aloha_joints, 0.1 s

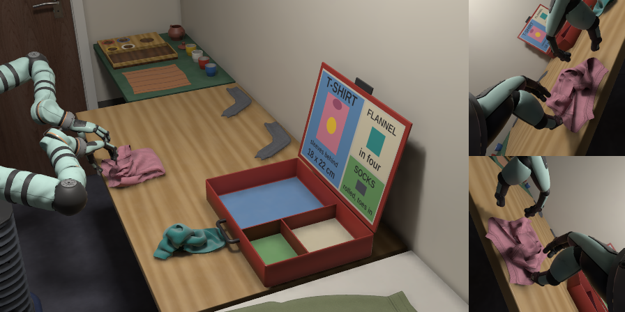R joints 83 59 -64 135 55 -97 100, 522 -78 866, 37 0 -93, 85 39 34, 42, tips 12 12 104, 18 67 105, 4 67 105. L joints 101 56 -83 132 56 -93 113, 523 45 868, 37 0 -93, -85 39 -34, 42, tips 13 -12 105, 18 -67 106, 3 -67 106. Torso joints 123. Base. Camera 272 -1792 1882, 32 80 -51, 92 -38 -2
[1.762, 0.976, -1.445, 2.313, 0.974, -1.627, 1.974, 0.52, 0.013, -0.012, 0.105, 0.018, -0.067, 0.106, 0.003, -0.067, 0.106, 1.444, 1.030, -1.125, 2.363, 0.966, -1.686, 1.753, 0.52, 0.012, 0.012, 0.104, 0.018, 0.067, 0.105, 0.004, 0.067, 0.105, 0.123, 0.000, 0.000, 0.000]

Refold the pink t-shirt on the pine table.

[1.776, 0.983, -1.436, 2.271, 1.022, -1.565, 1.912, 0.59, 0.013, -0.009, 0.105, 0.018, -0.070, 0.106, 0.003, -0.070, 0.106, 1.464, 1.033, -1.114, 2.325, 1.027, -1.648, 1.713, 0.59, 0.012, 0.009, 0.104, 0.018, 0.070, 0.105, 0.004, 0.070, 0.105, 0.123, 0.000, 0.000, 0.000]
